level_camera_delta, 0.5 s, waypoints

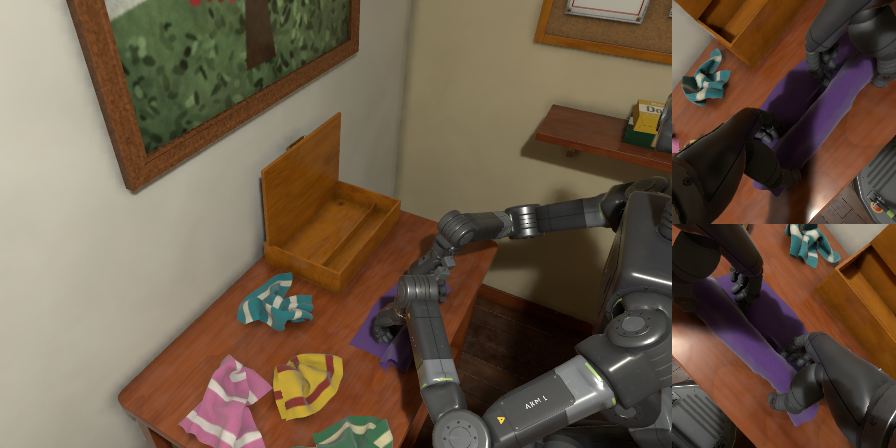R 243 952 888, 28 95 -16, -93 31 21, 61, tips 15 10 124, 21 84 126, 4 87 125, -13 84 122, -27 86 109. L 166 952 758, 27 95 -17, 64 -31 -71, 60, tips 15 -10 124, 21 -84 126, 4 -85 125, -12 -84 122, -28 -86 109. Camera 982, 0 62 78, 100 0 0

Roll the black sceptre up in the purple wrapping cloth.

R502501499513500522499t500500500i500500500m500497500r500500500l500500500 L503501498513500523499t500500500i500500500m500501500r500500500l500500500
